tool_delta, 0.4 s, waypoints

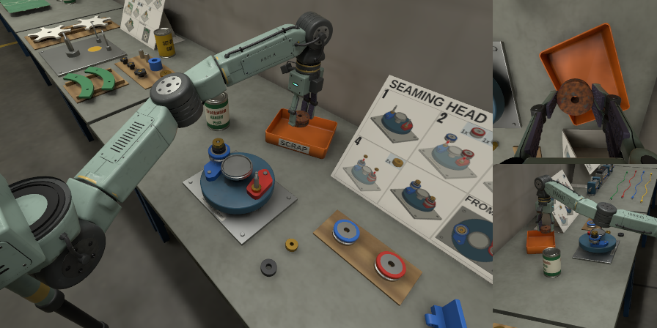R 154 490 678, -1 100 -1, 75 1 67, 56. Base. Camera 596, -1 72 70, 100 2 0

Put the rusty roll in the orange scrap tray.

R509525569499501500490 B500500500
